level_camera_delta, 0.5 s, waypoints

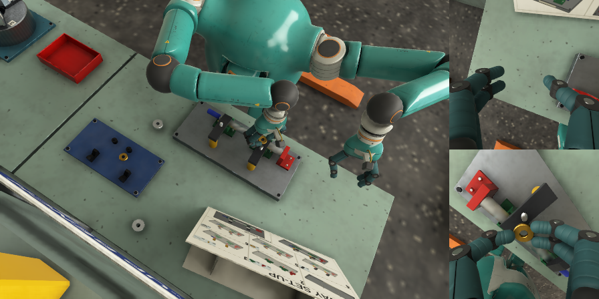R 190 785 405, 0 100 -1, -95 -1 -32, 20, tips 0 -20 129, 12 16 130, -12 17 130. L 415 731 275, 3 93 -36, -95 14 26, 55, tips 0 37 146, 12 -36 147, -12 -35 146. Camera 1766, 8 90 42, 100 -9 0

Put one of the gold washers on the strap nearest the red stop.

R501507493501500499485t500504498i500496499m500497499 L500500500500500500501t500500500i500500500m500500500
